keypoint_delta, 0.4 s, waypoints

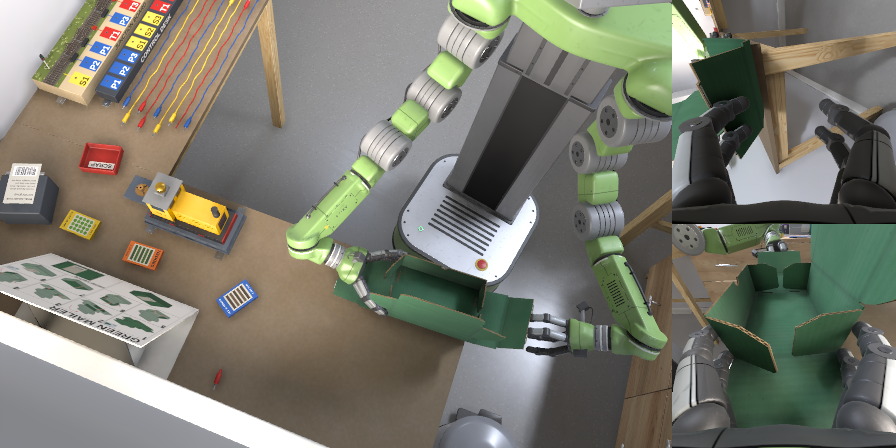R 168 1434 427, 89 28 -35, -37 -1 -93, 126, tips 19 -78 144, 18 82 142, -18 74 146, -18 -73 147. L 502 1449 304, -88 45 14, 41 88 -24, 78, tips 18 47 147, 18 -47 147, -18 -47 146, -18 47 147. Base. Camera 2281, 2 92 38, 100 -2 0

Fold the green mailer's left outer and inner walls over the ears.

R501500499497501496504504509t500504502i500491504m500491502r500508502 L462449501515509507506523503t500500500i500500500m500500500r500500500 B500500500
